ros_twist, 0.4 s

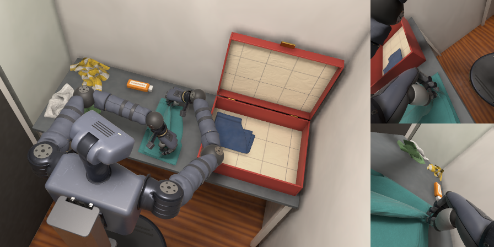R 668 -48 52, 18 19 -97, 16 96 21, 0, tips 15 37 125, 22 52 126, 1 52 127, -13 47 122, -28 49 109. L 387 -107 78, 0 30 -96, -8 95 29, 0, tips 14 -43 124, 26 -51 125, 5 -55 126, -13 -47 122, -28 -48 109. Base. Camera -348 -343 1484, 54 11 -83, 30 -95 7

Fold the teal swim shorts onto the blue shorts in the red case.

right_twist: {linear: {x: 0.000, y: -0.013, z: -0.023}, angular: {x: 0.03, y: -0.01, z: 0.03}}
right_gripper: {position: 0.000}
right_thumb: {thumb_x: 0.000, thumb_y: 0.000, thumb_z: 0.000}
right_index: {index_x: 0.000, index_y: 0.000, index_z: 0.000}
right_middle: {middle_x: 0.000, middle_y: 0.000, middle_z: 0.000}
right_ring: {ring_x: 0.000, ring_y: 0.000, ring_z: 0.000}
right_little: {little_x: 0.000, little_y: 0.000, little_z: 0.000}
left_twist: {linear: {x: 0.000, y: -0.021, z: -0.048}, angular: {x: 0.04, y: 0.02, z: 0.00}}
left_gripper: {position: 0.000}
left_thumb: {thumb_x: 0.000, thumb_y: 0.000, thumb_z: 0.000}
left_index: {index_x: 0.000, index_y: 0.000, index_z: 0.000}
left_middle: {middle_x: 0.000, middle_y: 0.000, middle_z: 0.000}
left_ring: {ring_x: 0.000, ring_y: 0.000, ring_z: 0.000}
left_little: {little_x: 0.000, little_y: 0.000, little_z: 0.000}
cmd_vel: {linear: {x: 0.000, y: 0.000}, angular: {z: 0.000}}
